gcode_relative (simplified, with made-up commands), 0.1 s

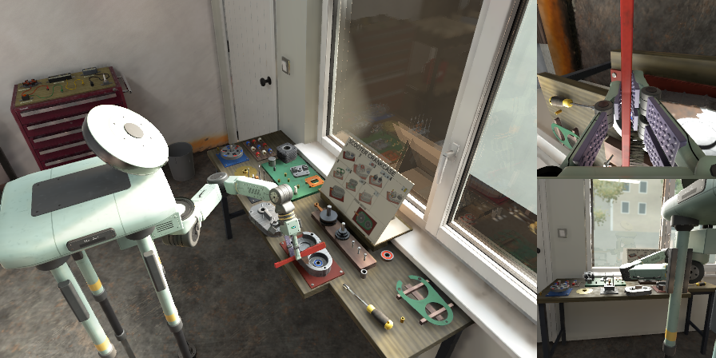R 608 -168 99, -1 -51 -86, 0 86 -51, 10. Base. Camera 127 -1026 1209, 32 73 -60, 90 -44 -4

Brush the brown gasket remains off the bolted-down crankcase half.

G91 G1 X-8.3 Y-5.5 Z-1.7 A-7.1 B-0.4 C-0.3 S0.1
